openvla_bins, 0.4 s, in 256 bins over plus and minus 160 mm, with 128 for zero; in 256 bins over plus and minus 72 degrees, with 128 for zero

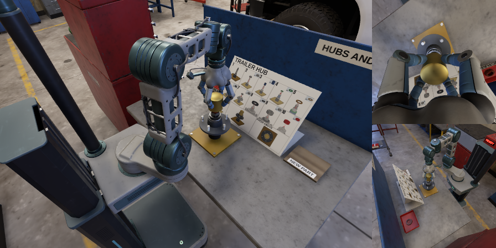R 119 -97 821, 8 70 71, 55 -62 56, 53, tips 0 -35 156, 36 0 156, 0 37 157, -36 0 157. Base. Camera 742, -8 -71 -70

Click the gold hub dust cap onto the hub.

131 149 149 128 128 128 60 128 128 128 128 128 128 128 128 128 128 128 128 128 128 128
